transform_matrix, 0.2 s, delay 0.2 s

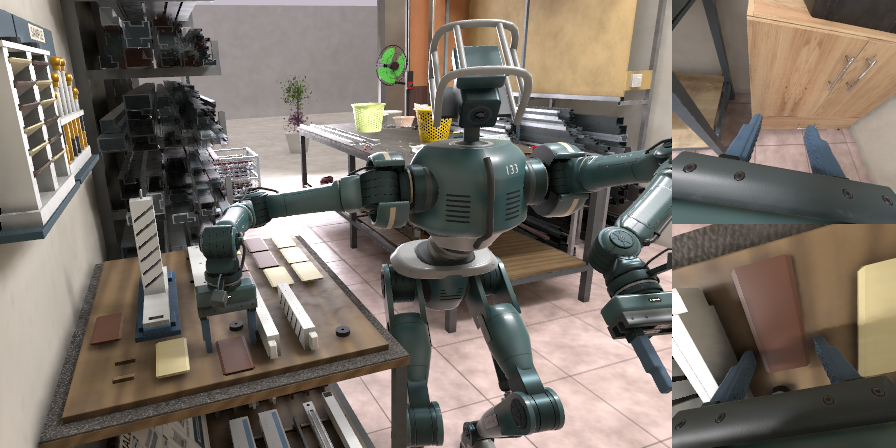R 277 -576 27, 0 0 -100, 22 -98 0, 75. L 661 56 129, 83 -1 -56, -1 -100 0, 54. Base. Camera 1157 -454 532, -95 10 -30, 12 99 -3
right matrix: 0.976 0.219 0.003 0.277 0.219 -0.976 0.001 -0.576 0.003 0.000 -1.000 0.027; gripper: 0.075
left matrix: 0.559 -0.006 0.829 0.661 -0.002 -1.000 -0.006 0.056 0.829 0.001 -0.559 0.129; gripper: 0.054
base: 0.000 0.000 0.000

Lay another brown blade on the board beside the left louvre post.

right matrix: 0.973 0.231 0.008 0.260 0.232 -0.973 -0.013 -0.602 0.004 0.015 -1.000 0.064; gripper: 0.072
left matrix: 0.558 -0.007 0.830 0.661 -0.003 -1.000 -0.006 0.056 0.830 0.001 -0.558 0.129
